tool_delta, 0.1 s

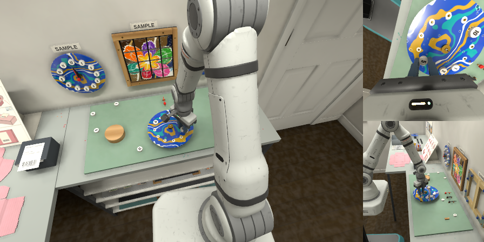R 7 665 456, 0 100 0, -70 0 72, 22. Base. Head -7 53. Camera 747, 0 80 60, 100 0 0

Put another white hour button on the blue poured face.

R519490507500500518478 B500500500 E500500
